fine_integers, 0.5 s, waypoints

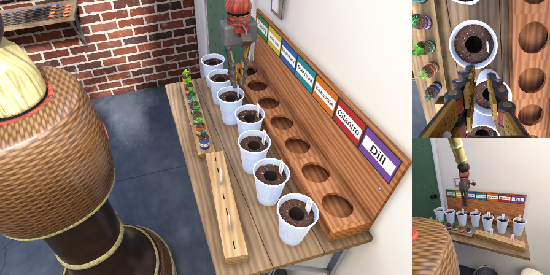R 614 -98 200, 0 0 -100, 95 -31 0, 16. Base. Camera 169 -741 722, 32 64 -70, 86 -50 -6
61446,-9770,20028,25444,18419,71,1600,0,0,0

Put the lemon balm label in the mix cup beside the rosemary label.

49577,-26419,16290,25636,18095,29,1600,-3,-7,2
